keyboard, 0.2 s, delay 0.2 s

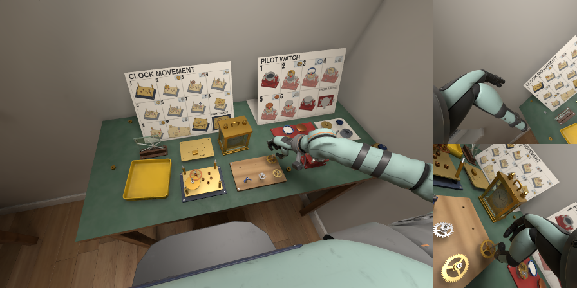R 226 570 366, -5 100 5, -60 -7 80, 7, tips 14 26 91, 15 53 92, 6 37 62. L -300 87 409, 0 100 0, 21 0 -98, 81, tips 13 10 103, 18 -89 104, 3 -90 105. Base. Head -12 53. Camera 652, 0 81 58, 100 0 0

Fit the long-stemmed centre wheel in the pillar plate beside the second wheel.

R> f15 x1
